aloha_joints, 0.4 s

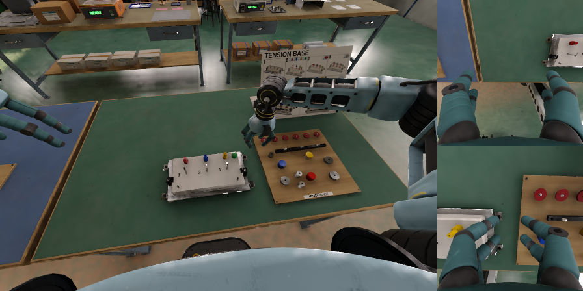R joints 98 48 -111 103 -87 75 -39, 468 -199 89, -1 1 -100, 4 -100 -1, 34, tips 19 -25 131, 19 25 131, -19 25 131, -19 -25 131. L joints 109 80 -80 113 -75 115 -54, 378 361 311, 0 0 -100, 0 -100 0, 112, tips 19 66 131, 19 -66 131, -19 -66 131, -19 66 131. Torso joints 689. Base. Camera 125 -9 571, 57 -8 -82, -13 -99 0
[1.899, 1.395, -1.395, 1.968, -1.308, 2.003, -0.935, 1.00, 0.019, 0.066, 0.131, 0.019, -0.066, 0.131, -0.019, -0.066, 0.131, -0.019, 0.066, 0.131, 1.719, 0.839, -1.930, 1.805, -1.519, 1.302, -0.672, 0.30, 0.019, -0.025, 0.131, 0.019, 0.025, 0.131, -0.019, 0.025, 0.131, -0.019, -0.025, 0.131, 0.689, 0.000, 0.000, 0.000]

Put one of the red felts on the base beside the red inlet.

[1.899, 1.396, -1.395, 1.968, -1.308, 2.003, -0.936, 1.00, 0.019, 0.066, 0.131, 0.019, -0.066, 0.131, -0.019, -0.066, 0.131, -0.019, 0.066, 0.131, 1.632, 0.869, -1.953, 1.619, -1.546, 1.231, -0.362, 0.31, 0.019, -0.026, 0.131, 0.019, 0.025, 0.131, -0.019, 0.025, 0.131, -0.019, -0.025, 0.131, 0.689, 0.000, 0.000, 0.000]
